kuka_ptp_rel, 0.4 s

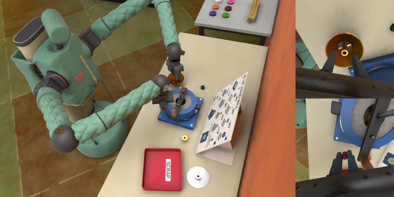R joints 115 36 -105 101 109 -87 126, 769 -103 154, 1 0 -100, 90 43 0, 15. L joints 121 44 -118 110 109 -78 120, 726 192 83, 0 0 -100, 87 -49 0, 41. Torso joints 444. Base. Camera 1124 -789 1288, -33 50 -80, 91 40 -12

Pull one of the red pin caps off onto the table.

R: PTP_REL {A1 -1.24, A2 6.17, A3 -3.53, A4 9.03, A5 -4.19, A6 4.03, A7 8.74}
R: GRIP(0.0)
L: PTP_REL {A1 1.12, A2 -6.38, A3 2.48, A4 -7.38, A5 4.72, A6 -2.57, A7 -1.16}
L: GRIP(34.2)
